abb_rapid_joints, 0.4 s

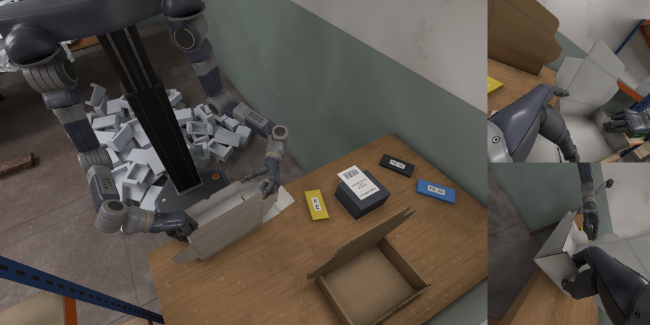R joints 16 24 -23 77 55 -73 -100, 541 -59 883, 46 17 -87, -11 99 13, 8, tips 15 37 124, 23 60 125, 6 58 124, -10 44 56, -22 42 51. L joints 52 14 -32 72 90 -66 -18, 524 179 933, 13 -95 -29, -99 -9 -12, 96, tips 1 21 116, 24 -105 124, 4 -117 122, -10 -40 66, -21 -39 60. Torso joints 651. Base. Camera 913 18 1643, -57 22 -79, 45 89 -8
T_ROB_R: MoveAbsJ [15.6,23.9,-23.3,77.0,54.9,-73.0,-100.5], vmax, fine, tool0;
T_ROB_R: g_MoveTo 7.5;
T_ROB_R: Set_thumb [14.6,36.7,123.5];
T_ROB_R: Set_index [23.3,60.4,124.9];
T_ROB_R: Set_middle [6.5,58.1,124.0];
T_ROB_R: Set_ring [-10.0,43.5,55.7];
T_ROB_R: Set_little [-22.3,42.3,50.6];
T_ROB_L: MoveAbsJ [52.2,13.7,-31.9,72.4,90.0,-66.4,-18.4], vmax, fine, tool0;
T_ROB_L: g_MoveTo 96.0;
T_ROB_L: Set_thumb [0.6,20.9,116.2];
T_ROB_L: Set_index [23.7,-105.3,124.5];
T_ROB_L: Set_middle [4.1,-116.9,122.5];
T_ROB_L: Set_ring [-9.9,-40.1,66.1];
T_ROB_L: Set_little [-21.5,-39.1,59.6];
Set_torso [651.1];
Set_base [0.0,0.0,0.0];

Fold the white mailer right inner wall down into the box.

T_ROB_R: MoveAbsJ [15.7,23.7,-23.3,77.0,54.5,-72.7,-100.5], vmax, fine, tool0;
T_ROB_R: g_MoveTo 0.0;
T_ROB_R: Set_thumb [15.7,38.1,123.8];
T_ROB_R: Set_index [23.3,59.7,124.3];
T_ROB_R: Set_middle [5.5,54.1,123.0];
T_ROB_R: Set_ring [-9.9,41.9,58.3];
T_ROB_R: Set_little [-21.1,40.9,52.4];
T_ROB_L: MoveAbsJ [61.3,18.4,-36.0,85.2,70.7,-74.3,-13.0], vmax, fine, tool0;
T_ROB_L: Set_thumb [10.6,13.5,122.2];
T_ROB_L: Set_index [23.7,-105.5,124.5];
T_ROB_L: Set_middle [6.5,-106.0,125.8];
T_ROB_L: Set_ring [-10.0,-40.2,65.5];
T_ROB_L: Set_little [-21.1,-39.1,60.1];
Set_base [-0.1,-0.1,0.0];
